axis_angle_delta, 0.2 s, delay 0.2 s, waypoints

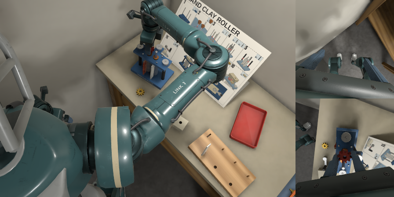R 515 -337 181, 0 0 -100, 92 -39 0, 36. L 295 62 21, 17 -3 -99, -21 -98 -1, 110. Base. Camera -110 -255 981, 44 -6 -89, -8 -100 3

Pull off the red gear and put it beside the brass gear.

right position: 0.0 0.1 0.1; rotation: -0.01 -0.09 -1.00 0.4; gripper: 3.3
left position: 0.0 0.0 0.0
base: 0.0 0.0 0.0
